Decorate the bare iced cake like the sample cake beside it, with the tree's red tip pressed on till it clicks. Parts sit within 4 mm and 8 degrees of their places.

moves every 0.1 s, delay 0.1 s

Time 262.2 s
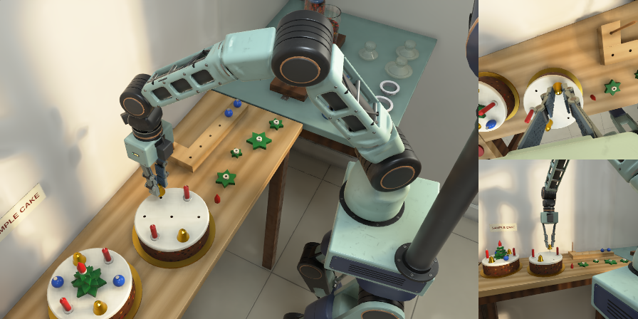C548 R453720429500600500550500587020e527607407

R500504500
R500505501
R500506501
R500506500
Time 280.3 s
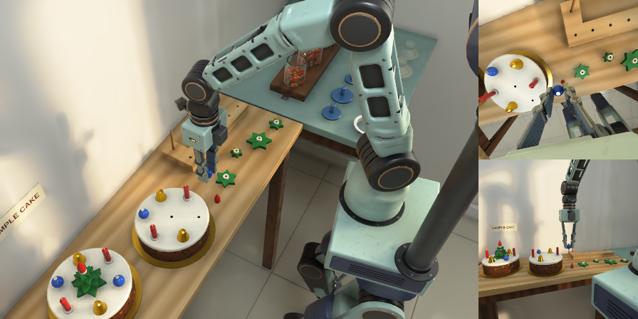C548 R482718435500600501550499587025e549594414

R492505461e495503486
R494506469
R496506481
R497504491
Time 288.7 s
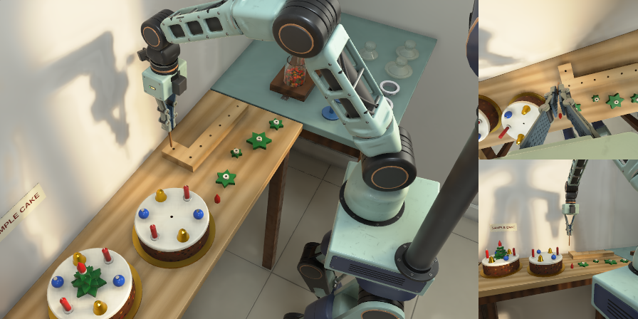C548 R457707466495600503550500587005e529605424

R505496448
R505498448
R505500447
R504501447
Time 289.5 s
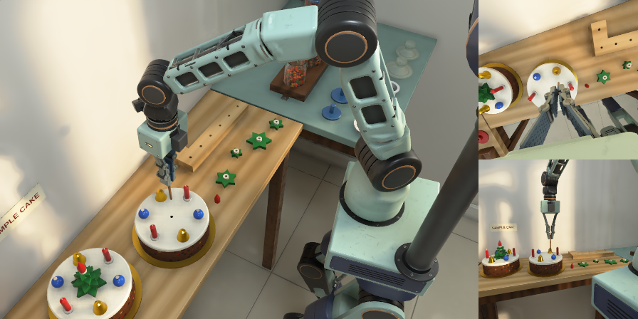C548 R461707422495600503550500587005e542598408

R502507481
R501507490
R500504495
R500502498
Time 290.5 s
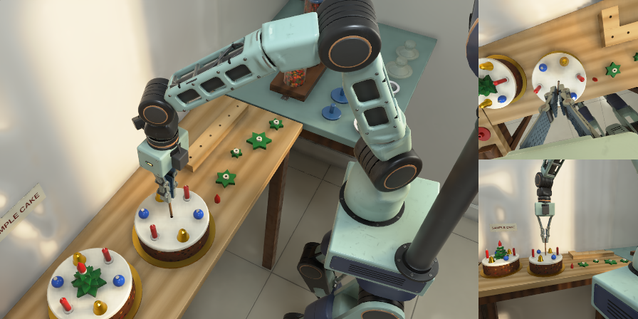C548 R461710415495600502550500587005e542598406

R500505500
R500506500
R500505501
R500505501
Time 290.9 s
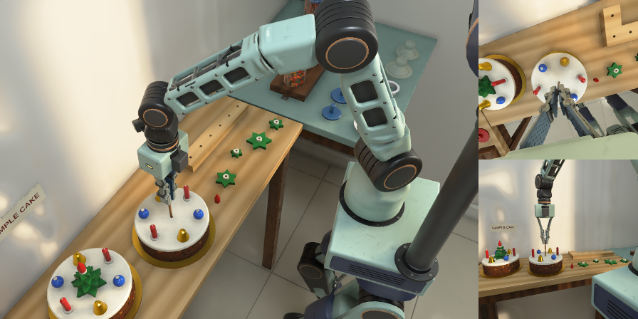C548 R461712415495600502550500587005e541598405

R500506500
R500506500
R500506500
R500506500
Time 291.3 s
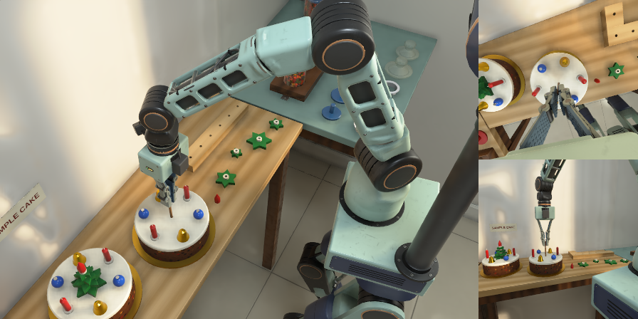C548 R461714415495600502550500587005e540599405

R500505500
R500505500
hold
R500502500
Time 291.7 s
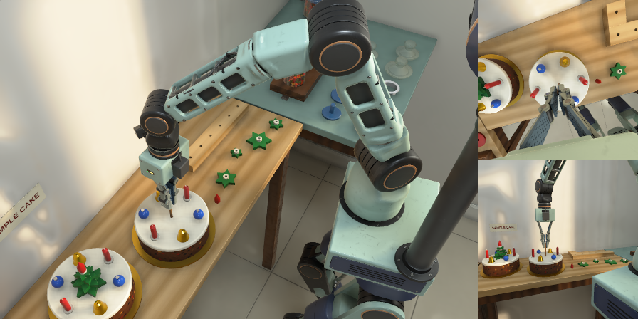C548 R461717415495600503550500587005e539599405

hold
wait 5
R500501500500500500518
hold
hold
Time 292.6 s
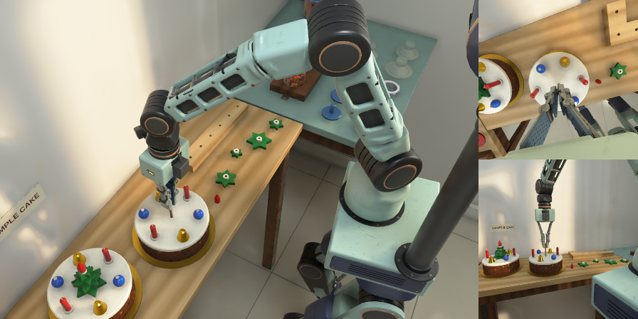C548 R461717415495600503550500587005e539599405

hold
hold
hold
hold
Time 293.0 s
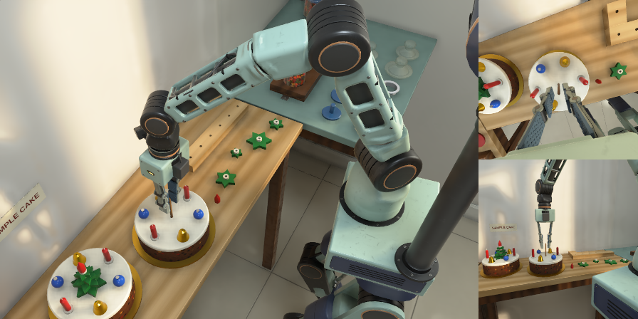C548 R461717415495600503550500587024e539599405

hold
hold
hold
hold
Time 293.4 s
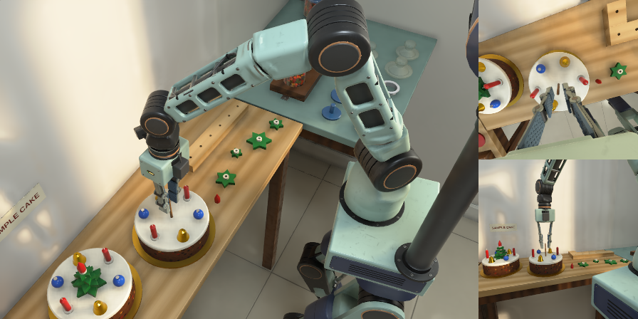C548 R461717415495600503550500587024e539599405

R500499500
hold
hold
hold
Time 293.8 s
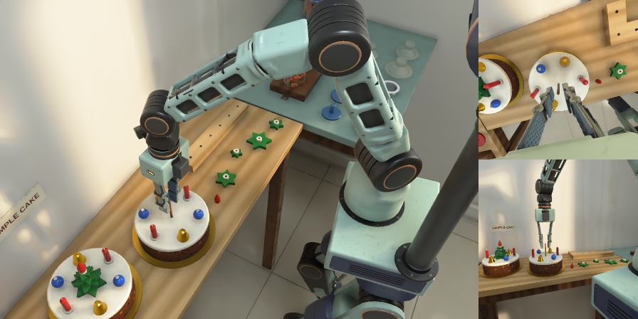C548 R461717415495600503550500587024e539599405

hold
hold
hold
hold
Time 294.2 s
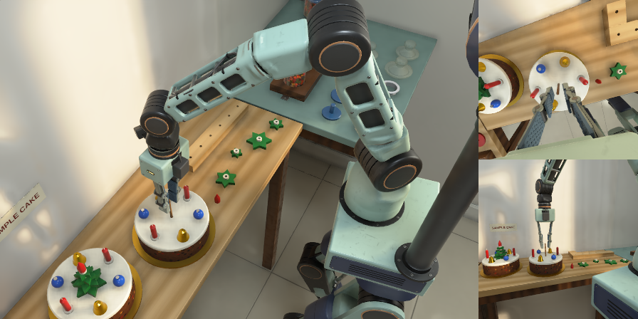C548 R461717415495600503550500587024e539599405

hold
R500490500
R500478501
R501465503
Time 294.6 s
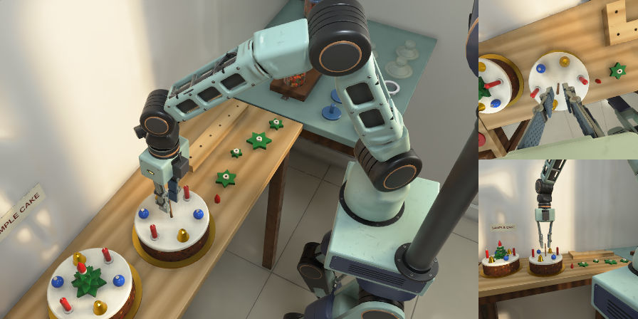C548 R461715415495600502550500587024e540599405

R505460507
R516473521
R527494536500500499500
R530508542
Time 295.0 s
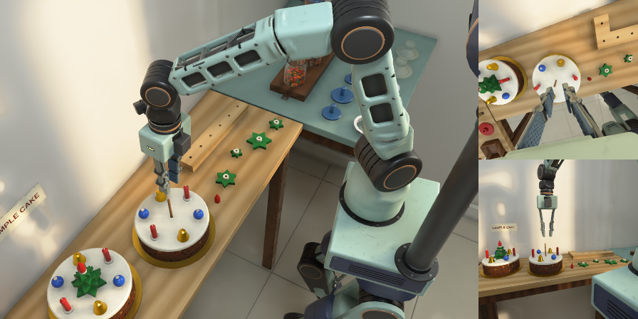C548 R465701419495600503550500587024e548595409

R531513543500500499500
R531516541
R532518541500500499500
R531519542500500498500
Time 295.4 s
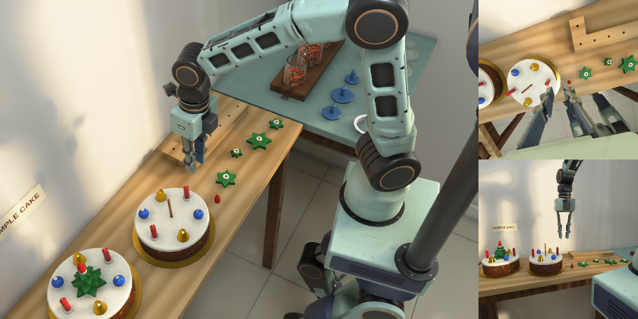C548 R478706437496600502550501587024e554593414

R530520541
R530521541
R530521540500500499500
R530521540e488504509
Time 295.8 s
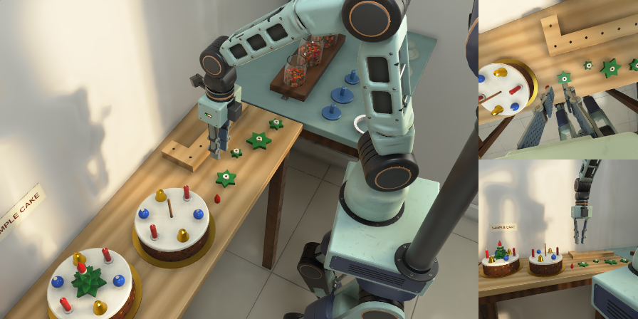C548 R491715456497600501550501587024e555593419

R529523540500500499500e485506511
R529523539
R529523538500500499500
R527523537
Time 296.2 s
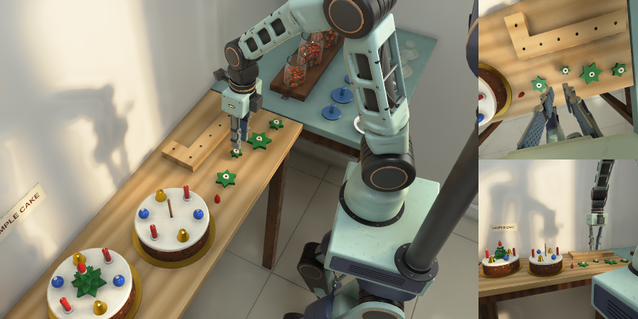C548 R504725473498600500550501587024e549595424

R525524536501500499500
R521521529
R517517521501500499500
R511514514
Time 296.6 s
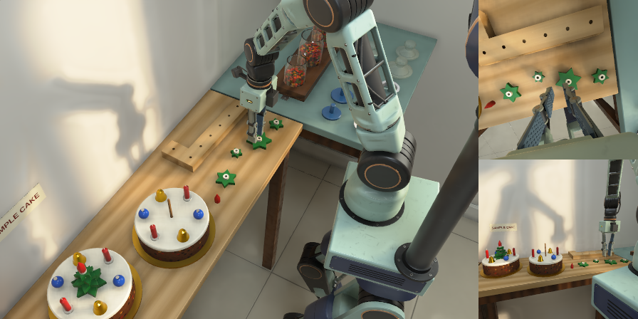C548 R515734488499600500549501587024e542600435

R505509508
R502504503
R501502501500500500500
hold
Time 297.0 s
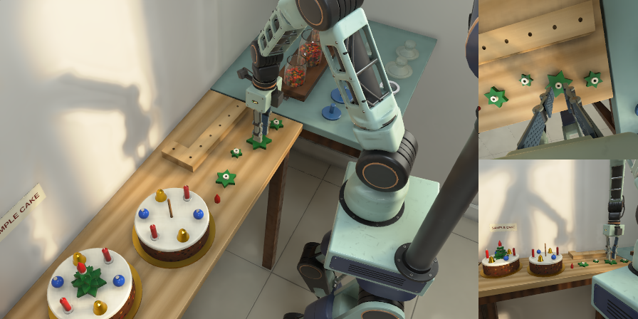C548 R518739492500600500549500587024e540602439

hold
hold
R498504502
R497508504
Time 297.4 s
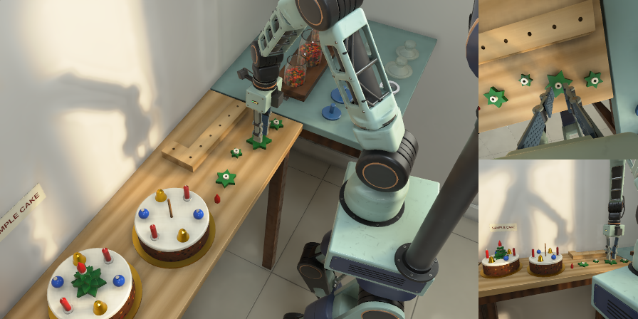C548 R518739492500600500549500587024e540602439

R497508504
R499506502
R501504500
hold
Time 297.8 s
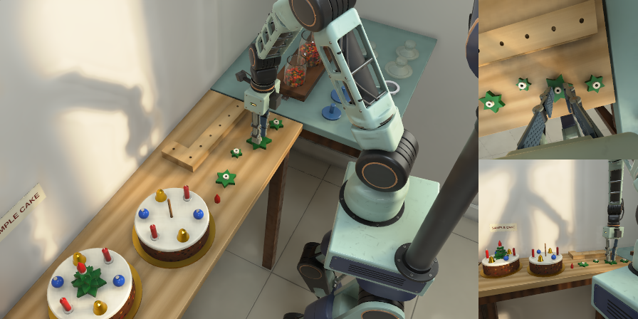C548 R517742494500600500549500587024e537604441

hold
R499500500500500500489
hold
hold
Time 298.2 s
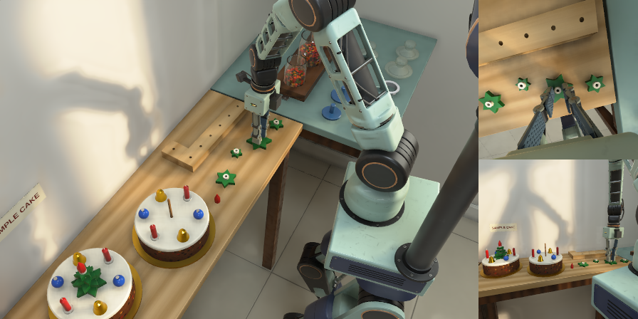C548 R517743494500600500549500587017e537604442

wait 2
R501500500500500500496
hold
R500500500
hold
R499499499
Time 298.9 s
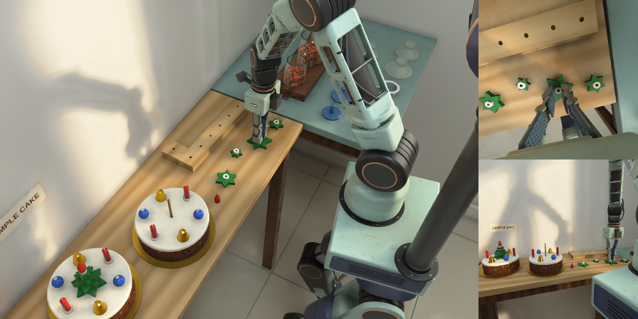C548 R517743494500600500549500587015e537604442

R497492495
R492485489
R485478478
R477474469
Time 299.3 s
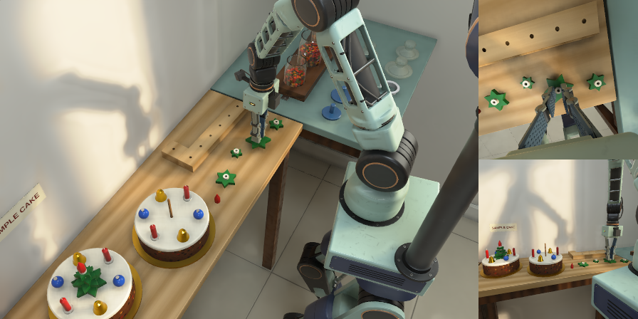C548 R515739491500600500549500587015e539602439

R473473463
R473475462
R472475461499501500500
R473477461
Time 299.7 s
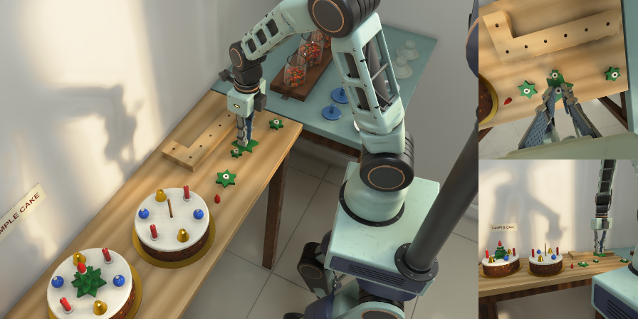C548 R504728476500600501549499587015e545597426

R471477460
R470478459
R471480460499501500500
R471480460
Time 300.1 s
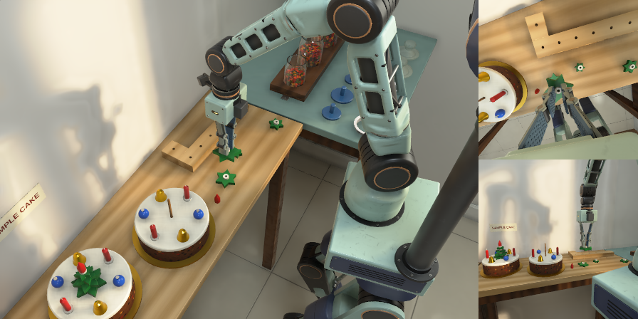C548 R492718458500600500550500586015e550594419

R470481459
R470482459
R470483459
R470485459500501500500e490503485
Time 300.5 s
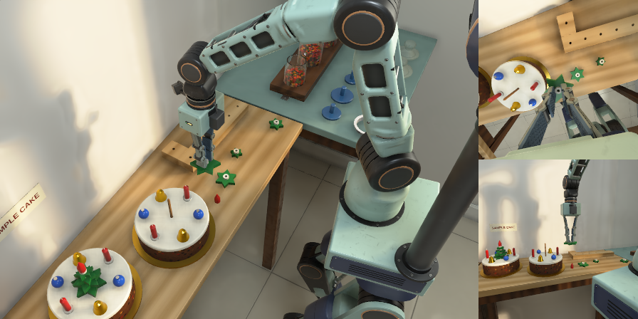C548 R479709441500600500551500586015e550594414

R470487458e487505484
R472491460e486506486
R476497467499500501500e486507489
R481502475
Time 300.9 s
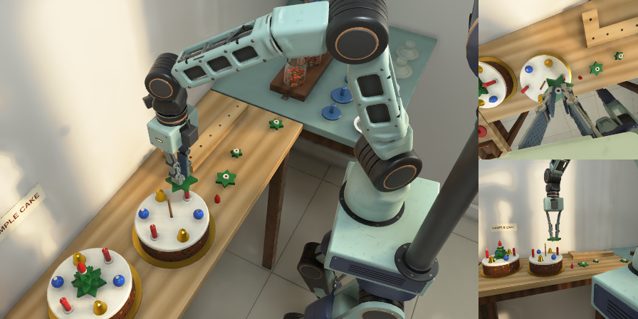C548 R467704422501600501552499585015e545596408

R488506484
R495508493
R499506498
hold
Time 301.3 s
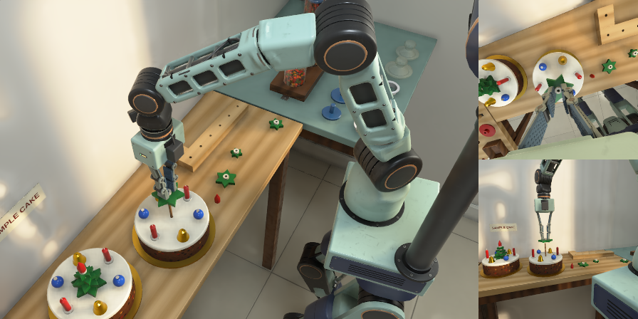C548 R461706415500600500552500585015e541598405

R499500500
hold
R500500500
hold
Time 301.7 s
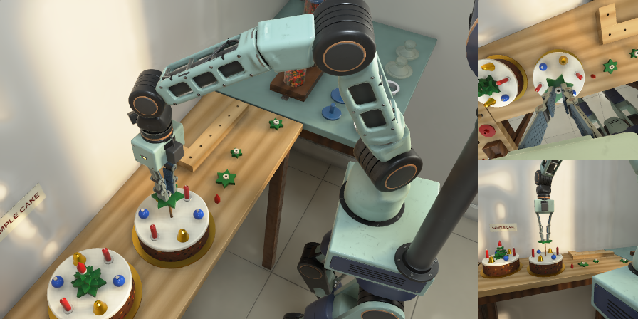C548 R461706415500600500552500585015e540599405

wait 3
R501501499
R501503499
R500505500
R500505500
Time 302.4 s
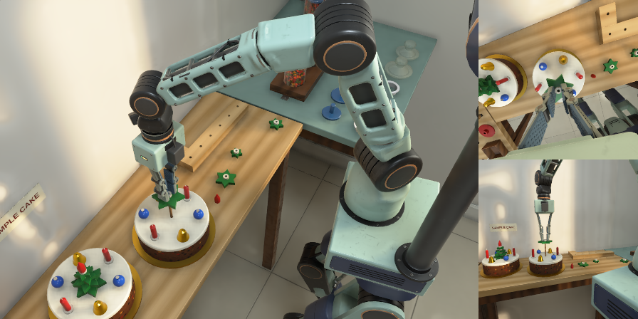C548 R461707415500600500552500585015e541599404

R500505500
R501504500
hold
R500501500
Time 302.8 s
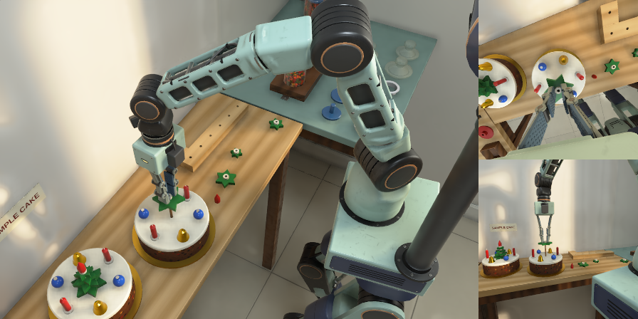C548 R461709415500600500552500586015e540599404

hold
hold
R500506500
R500514500
R500522501
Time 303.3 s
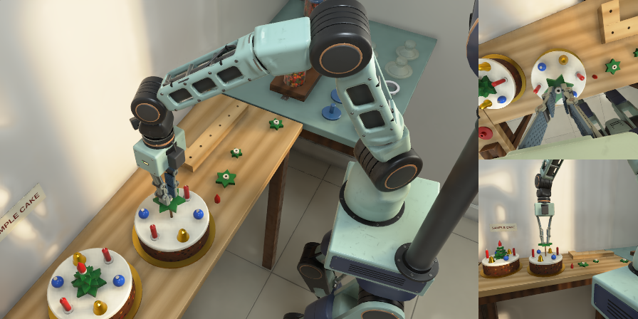C548 R461711415500600500552500586015e539599404

R500527501
R500526501
R500524500
R500517500
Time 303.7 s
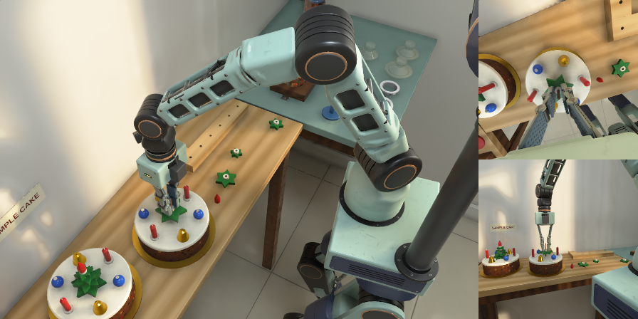C548 R461722415500600500552500585015e534602403

R501511500
R501505500
hold
hold
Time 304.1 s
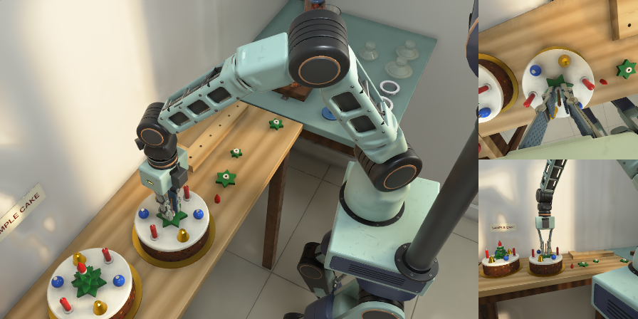C548 R461726415499600500552500586016e532604403

R500500500500500499510
R500500500500500499509
hold
hold
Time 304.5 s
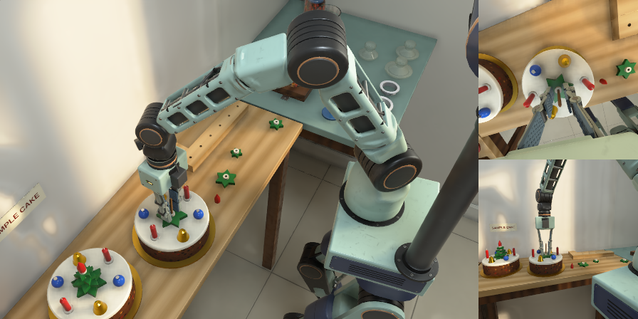C548 R461726415500600500552500586025e531604403

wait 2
R500490500
R500479500
R500465500
R500455501
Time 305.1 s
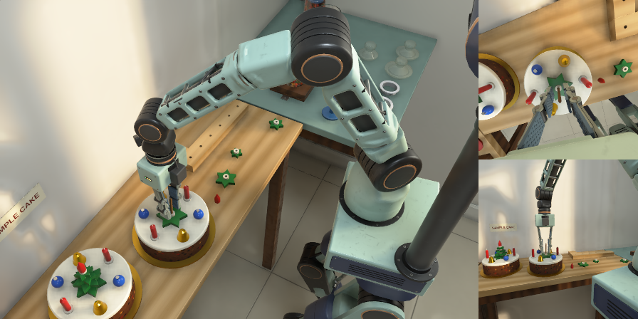C548 R461722415500600500552500585025e534602403

R502450503
R507455508500501500500
R517479521
R525503533
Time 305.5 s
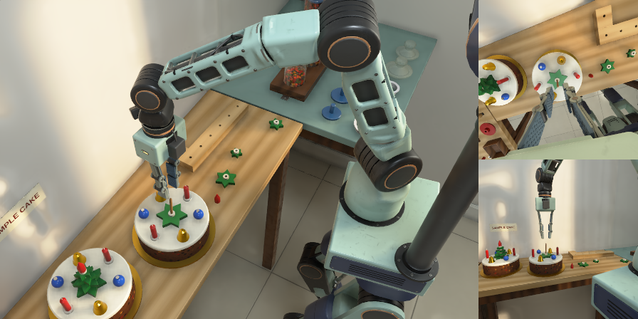C548 R463702416500600500552500585025e544597406

R529520537
R528528536500501500500
R526531533
R526533533
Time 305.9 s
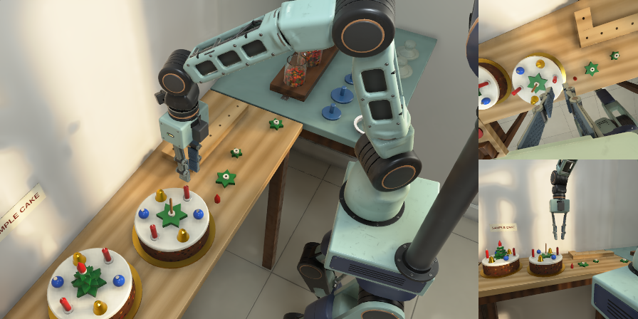C548 R474708431500600500553501585025e549595411

R525534531501501499500
R524536530
R522535528500501500500e484507507
R522534527
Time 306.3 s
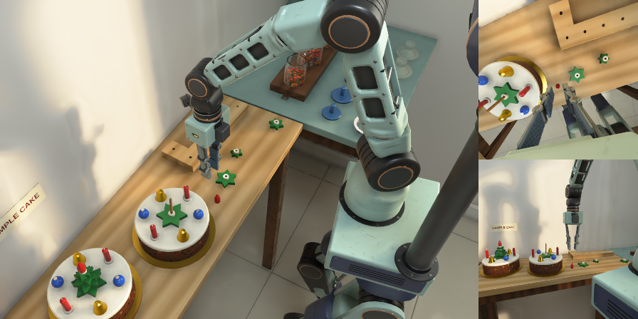C548 R485723445500600500554500584025e545596415

R517529521501501500500
R512525515
R507517509
R504511505
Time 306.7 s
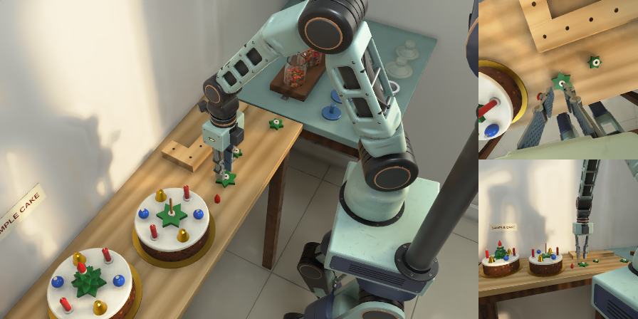C548 R492736455500600500555500583025e538599419

R502505502
R501502501
hold
hold
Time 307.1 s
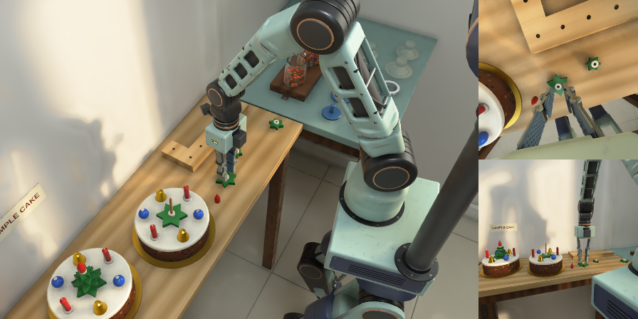C548 R494739456500600500555500583025e536601421

hold
R499504502
R498508504
R498508503
R500506501
